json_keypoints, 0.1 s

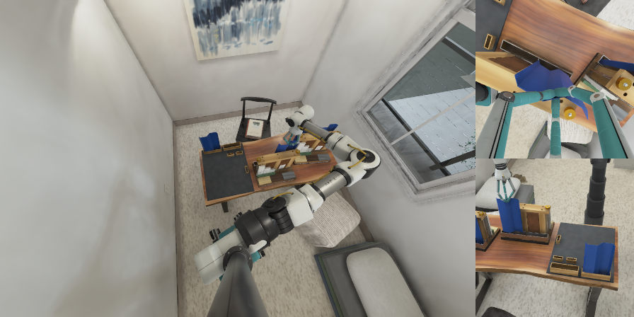R 365 -654 1064, 0 0 -100, -37 -93 0, 0, tips 0 -4 197, 5 1 198, -4 4 199. Base. Camera 29 -47 2013, 39 -22 -89, -50 -86 -1
{"arm": {"points": [365.3, -654.0, 1184.1, 369.0, -644.5, 1064.1, 361.7, -663.2, 1064.0], "thumb": [0.0, -4.1, 197.4], "index": [4.8, 0.5, 198.4], "middle": [-4.0, 4.3, 199.3]}, "base": [0.0, 0.0, 0.000]}

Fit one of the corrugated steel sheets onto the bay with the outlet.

{"arm": {"points": [365.2, -653.5, 1179.4, 379.2, -619.2, 1059.4, 351.3, -687.6, 1059.4], "thumb": [0.0, 23.4, 183.8], "index": [-32.7, -18.8, 175.4], "middle": [33.8, -20.4, 174.5]}, "base": [0.1, 0.1, 0.000]}
